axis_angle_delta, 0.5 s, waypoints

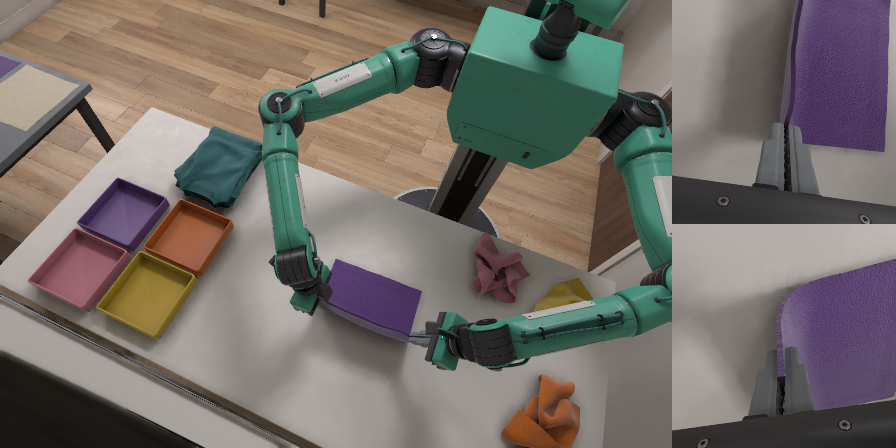R 677 -262 91, -6 27 -96, -100 0 6, 3. L 671 -25 124, -3 -53 -84, -100 -1 5, 2. Base. Camera 977 -132 1049, -47 -17 -86, -41 91 4

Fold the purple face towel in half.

right position: -3.0 -0.2 0.5; rotation: 0.03 -1.00 -0.01 9.1; gripper: 0.4
left position: -3.7 -0.2 0.4; rotation: 0.00 -1.00 -0.03 9.1; gripper: 0.3
base: 0.0 0.0 0.0
